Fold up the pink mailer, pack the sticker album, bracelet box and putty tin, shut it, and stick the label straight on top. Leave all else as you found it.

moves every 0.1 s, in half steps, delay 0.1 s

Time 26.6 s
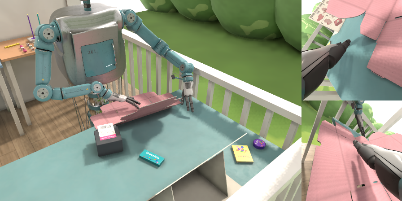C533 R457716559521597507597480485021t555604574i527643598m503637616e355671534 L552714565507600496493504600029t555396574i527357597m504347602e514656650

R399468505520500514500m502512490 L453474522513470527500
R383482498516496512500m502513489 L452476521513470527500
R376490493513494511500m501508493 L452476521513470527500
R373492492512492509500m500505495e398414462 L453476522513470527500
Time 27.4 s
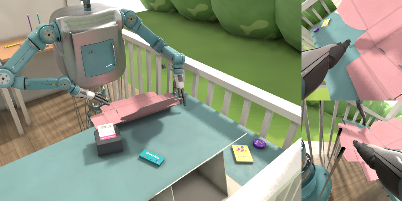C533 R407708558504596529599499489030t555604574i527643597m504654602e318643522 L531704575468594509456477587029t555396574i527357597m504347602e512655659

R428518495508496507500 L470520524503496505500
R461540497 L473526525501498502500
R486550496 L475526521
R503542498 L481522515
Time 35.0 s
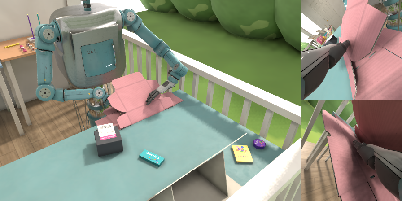C533 R461726555527596497596473489030t555604574i527643597m504654601e357673539 L513708563492600495583509555028t552395574i527357597m504347602e516655642

Ri499497505 L502500499t507503501i500500501
Ri499497504m502481517 L515494494498498501500
Ri499498503 L533486486497494502500t503501501i500500501
Ri499494507m502481518 L555480480496490505500t505502501i500500499
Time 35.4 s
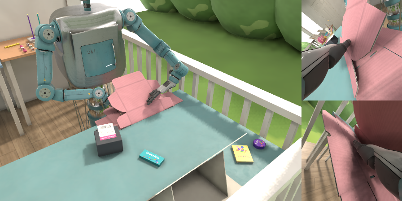C533 R461726555527596497596472489030t555604574i526643598m504654601e356673539 L515707562491599494582510557030t557397574i527356597m504347602e517655642

Ri500498502 L573476474496488505500
L587480475500488500500t501501500i500500499
Ri500499501m502482516 L595488480503490494500t501501500i500501500
Ri500497502m502482516 L599494487509492488500t499500500i500501500
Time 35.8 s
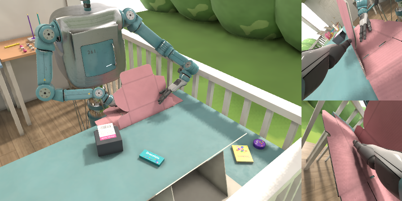C533 R461726555527596497595472489030t555604574i527643597m504654602e356673539 L531703558490599493576512563029t559397575i526359600m504347602e520652635

Ri500498502 L599496496515492482500t501500500i500497496
Ri500498501 L597494509519496477500
Rm502481517 L591494522520500475500t498499500
L577492534518504476500t496498500
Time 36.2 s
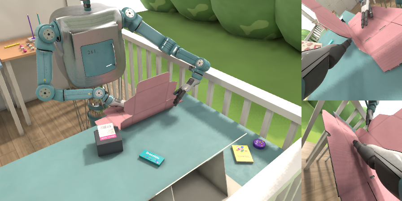C533 R461726555527596497596473489030t555604574i527643597m504654601e356673539 L553701559503600503574495567029t559398575i526360601m504347602e525644623

Ri500497503 L559494542516506479500
L516520528508506491500
L475546509t501500500
Rm501480517 L455552502498500504500
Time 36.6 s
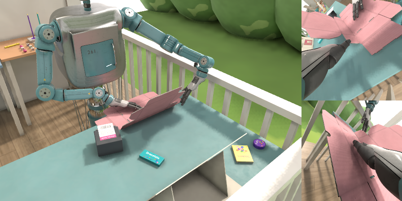C533 R461726555527596497596473489030t555604574i527643597m504654601e356673539 L561703566514598512576482563028t556396575i526360601m504347602e528640622

L455540510496498505500t499500500
L458516527496496505500t497499500
Ri500498503 L458492540496494505500i501497496
L454482545496494505500t499499500i501497495
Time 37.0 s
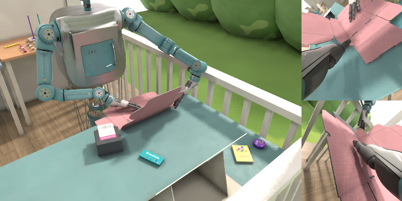C533 R462726555527596497596472489029t555604574i527643597m504654602e356673539 L551709569511599509575485565028t555396575i526360601m504347602e524646630

Ri499498504 L448484539496494505500t501500500i502496495e496496581
Ri500499502 L442488535498492504500i502496494
L436490532498492504500t499500500i502496494
Ri500495505 L437492518498494504500t500500499i502496494
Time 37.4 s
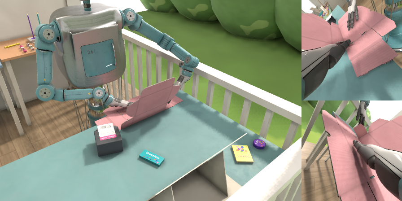C533 R462726555527596497596472489030t555604574i527643598m504653602e356673539 L539706578509599508571488570028t555396574i526359600m504347602e523646648

Ri500499501m502480517 L442498499498494504500t501500500i502496493
L450504478499494503500t501500500i500500499m501499500
Ri500500499 L458510467501492502500
L472514459500494500500m501499499
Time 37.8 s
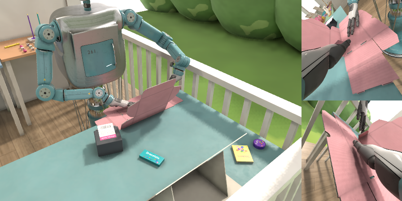C533 R462726555528596497595472489029t555604574i526643598m504653602e356673539 L527706576507600507567490573028t556396574i527359600m504347603e521646655

Ri500500499 L483518459500496500500t501500500i500497496m501499498
Rm502481517 L493520460
Ri501500498 L498522464502498499500
Ri501500498 L500514477t499500500
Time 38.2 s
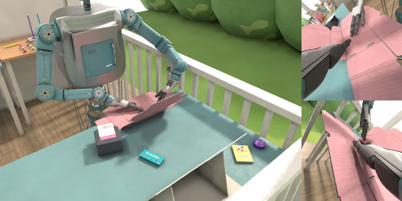C533 R462726555527596497595472489029t555604574i526643598m504653602e357673539 L524710568506599508565490575027t557397574i526360601m505349605e519651649

Ri501500498 Li500501500m499497495
Ri500500498 Li500497496m498496495
Ri500500497 Lm498496494
R490524499503500517500 L504498502t498499500m498496494
